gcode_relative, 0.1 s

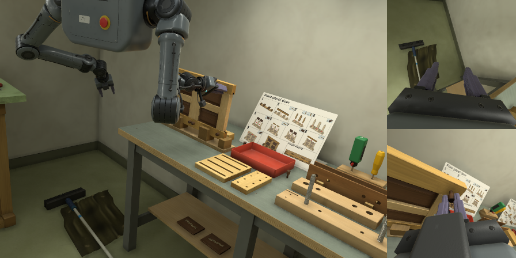R 424 -323 1106, 86 -46 -21, -23 -73 64, 14. L 454 394 930, 57 23 -79, 68 -67 30, 58. Base. Camera -1011 -869 1452, 85 40 -34, 46 -88 12

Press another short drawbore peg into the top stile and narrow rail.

T1 G91 G1 X1.7 Y-1.1 Z0.1 A0.3 B0.4 C0.0 S0.4
